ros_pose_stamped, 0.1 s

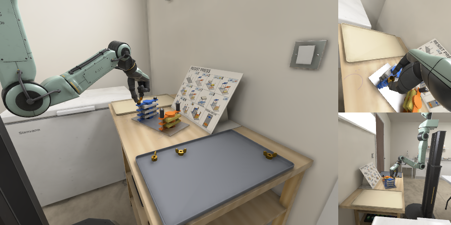R 441 204 138, 0 0 -100, 77 64 0, 14, tips 18 31 148, 21 77 150, 8 53 89, -14 48 80. Base. Camera 247 -593 373, 39 84 -37, 90 -42 -2
pose: {position: {x: 0.4413, y: 0.2038, z: 0.1378}, orientation: {x: 0.423, y: 0.906, z: 0.000, w: 0.000}}
gripper: {position: 0.0143}
thumb: {thumb_x: 0.0179, thumb_y: 0.0313, thumb_z: 0.1484}
index: {index_x: 0.0206, index_y: 0.0768, index_z: 0.1497}
middle: {middle_x: 0.0083, middle_y: 0.0526, middle_z: 0.0889}
ring: {ring_x: -0.0138, ring_y: 0.0484, ring_z: 0.0796}
base: {forward: 0.0000, left: 0.0000, turn_left: 0.000}

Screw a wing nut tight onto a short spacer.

pose: {position: {x: 0.4399, y: 0.2021, z: 0.1377}, orientation: {x: 0.512, y: 0.859, z: 0.000, w: 0.000}}
gripper: {position: 0.0000}
thumb: {thumb_x: 0.0219, thumb_y: 0.0563, thumb_z: 0.1414}
index: {index_x: 0.0246, index_y: 0.0518, index_z: 0.1417}
middle: {middle_x: 0.0083, middle_y: 0.0526, middle_z: 0.0851}
ring: {ring_x: -0.0138, ring_y: 0.0484, ring_z: 0.0757}
base: {forward: 0.0001, left: 0.0000, turn_left: 0.000}
